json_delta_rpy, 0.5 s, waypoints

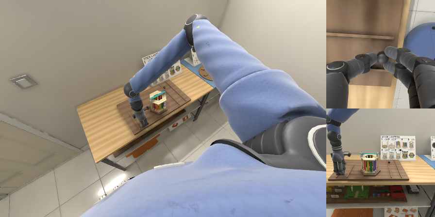R 587 -18 61, 1 0 -100, -96 -27 -1, 12, tips 0 -17 176, 15 17 178, -15 17 178. Base. Head -20 55. Camera 126 -29 883, 53 -19 -82, -34 -94 0

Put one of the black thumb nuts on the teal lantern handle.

{"arm": {"position": {"x": 12.4, "y": -12.7, "z": 67.0}, "rotation": {"roll": 0.5, "pitch": 0.4, "yaw": 26.6}, "grip": 0.00, "thumb": {"thumb_x": 0.0, "thumb_y": 7.1, "thumb_z": -2.5}, "index": {"index_x": 0.0, "index_y": -5.9, "index_z": -1.9}, "middle": {"middle_x": 0.0, "middle_y": -4.5, "middle_z": -1.1}}, "head": {"pan": 0.1, "tilt": 0.0}}
